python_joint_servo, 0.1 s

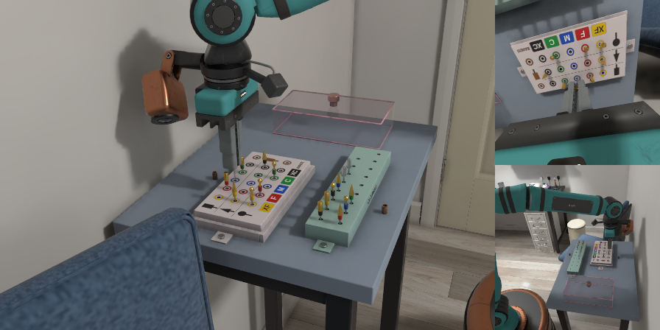R joints -49 11 97 0 72 30, 519 520 61, 0 0 -100, -32 95 0, 5. Camera -24 1024 442, 63 -62 -47, -72 -69 -5
arm.servo_j([-0.847, 0.187, 1.701, 0.002, 1.252, 0.518])
arm.gripper.move(0.005)

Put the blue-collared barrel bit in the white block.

arm.servo_j([-0.847, 0.190, 1.713, 0.002, 1.237, 0.518])
arm.gripper.move(0.006)
